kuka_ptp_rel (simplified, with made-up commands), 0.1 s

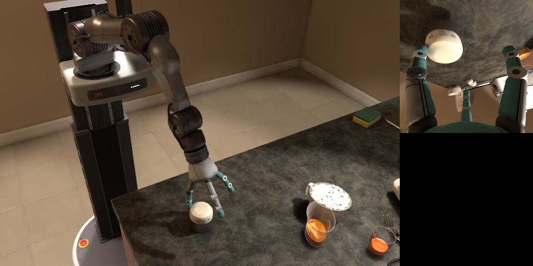R joints -15 65 86 1 -33, 562 140 1001, 45 12 -89, 58 72 39, 119, tips 0 -71 123, 59 34 123, -59 34 123. Torso joints 841. Camera 1091 -188 1696, -70 38 -60, 47 88 1

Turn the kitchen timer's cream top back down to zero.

PTP_REL {A1 0.07, A2 -0.52, A3 0.58, A4 -0.12, A5 -0.34}
